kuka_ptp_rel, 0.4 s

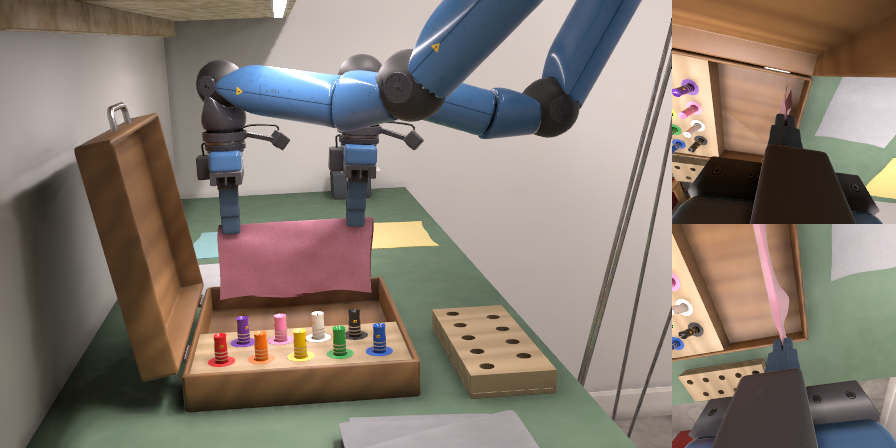R joints -38 23 85 -1 -103 7, 484 94 166, 7 4 -100, 51 -86 0, 2. L joints -2 39 59 0 -98 33, 655 197 166, 0 0 -100, 51 -86 0, 2. Torso joints 800. Base. Camera -75 1259 449, 44 -87 -22, -89 -45 -4

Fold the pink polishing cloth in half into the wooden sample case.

R: PTP_REL {A1 -0.49, A2 -0.29, A3 -3.34, A4 -0.03, A5 3.72, A6 0.82}
R: GRIP(3.7)
L: PTP_REL {A1 0.41, A2 -0.26, A3 -3.30, A4 0.03, A5 3.57, A6 -0.40}
L: GRIP(0.0)
